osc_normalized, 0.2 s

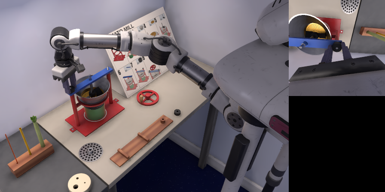R 757 403 1044, 0 0 -100, -52 86 0, 29. Base. Camera -165 674 1802, 62 -42 -66, -56 -83 0

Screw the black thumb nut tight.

[0.002, 0.002, 0.000, 0.002, 0.002, -0.663, 1.00, 0.000, 0.000, 0.000]
